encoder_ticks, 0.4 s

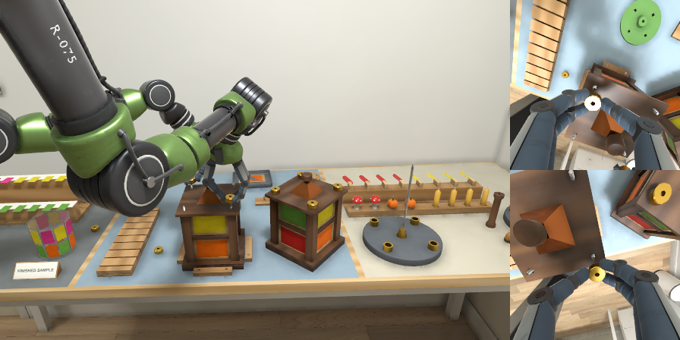R joints -10 9 90 37 -111 78, 488 -95 216, 3 -5 -100, 53 -85 5, 14, tips 0 -15 143, 12 15 146, -12 17 146. L joints -18 2 98 10 -65 164, 508 63 211, -4 3 -100, 83 -55 -5, 14, tips 0 15 144, 12 -16 146, -12 -16 145. Torso joints 844. Base. Camera -34 -633 624, 69 60 -42, 64 -77 -4
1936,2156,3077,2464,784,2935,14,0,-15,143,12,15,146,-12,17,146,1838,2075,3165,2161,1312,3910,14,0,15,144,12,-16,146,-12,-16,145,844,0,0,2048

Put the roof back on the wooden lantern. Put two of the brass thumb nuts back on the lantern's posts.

1932,2158,3063,2458,786,2920,0,0,6,133,12,-4,138,-12,-4,137,1839,2075,3164,2162,1312,3908,0,0,-6,133,12,4,138,-12,3,137,844,0,0,2048
